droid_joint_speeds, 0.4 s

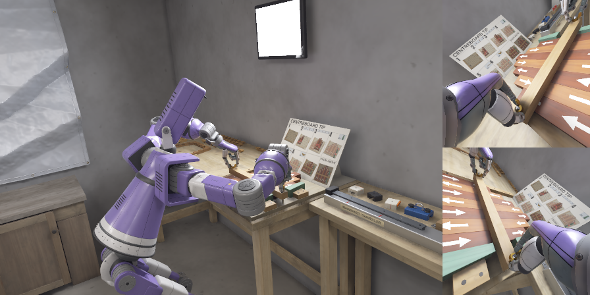R joints 113 77 -70 114 95 -62 -4, 494 -260 94, 3 2 -100, 76 65 4, 11, tips 13 28 125, 15 66 125, 7 43 74, -10 40 66. L joints 149 60 -112 124 78 -52 40, 499 143 93, 4 -1 -100, -86 50 -4, 11, tips 16 -29 124, 15 -66 126, 6 -44 75, -10 -40 66. Torso joints 351. Base. Camera -381 -1351 703, 46 84 -28, 86 -51 -10

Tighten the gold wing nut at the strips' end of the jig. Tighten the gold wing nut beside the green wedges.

[0.09, -0.14, -0.07, 0.50, -1.19, -0.64, 2.26, 0.90, 0.002, 0.001, -0.002, 0.000, 0.000, 0.000, 0.000, 0.000, 0.000, 0.000, 0.000, 0.000, -0.65, -0.06, 0.69, -0.68, 1.43, -0.30, -2.66, 0.90, 0.000, 0.000, 0.000, 0.002, 0.005, -0.001, 0.000, 0.000, 0.000, 0.000, 0.000, 0.000, -0.001, 0.000, 0.000, 0.000]
